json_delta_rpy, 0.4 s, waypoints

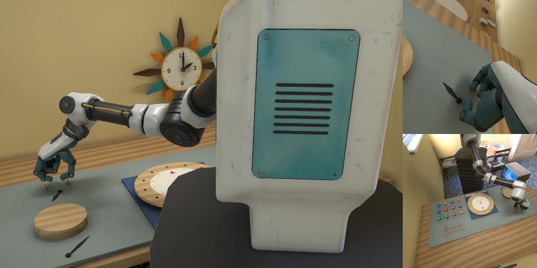R 518 -504 45, 0 0 -100, 96 29 0, 8, tips 18 30 107, 18 64 108, 6 43 74, -10 40 66, -21 39 59. Base. Camera 55 499 590, 7 -93 -37, -100 -7 0

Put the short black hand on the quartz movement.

{"arm": {"position": {"x": -2.1, "y": -1.0, "z": -37.2}, "rotation": {"roll": 0.2, "pitch": -0.4, "yaw": -0.5}, "thumb": {"thumb_x": 0.1, "thumb_y": 0.0, "thumb_z": 0.0}, "index": {"index_x": 0.0, "index_y": -0.5, "index_z": -0.1}, "middle": {"middle_x": 0.2, "middle_y": -0.2, "middle_z": -0.3}, "ring": {"ring_x": -0.1, "ring_y": 0.0, "ring_z": -0.5}, "little": {"little_x": 0.4, "little_y": 0.0, "little_z": 0.0}}, "base": {"forward": -0.1, "left": 0.2, "turn_left": 0.0}}
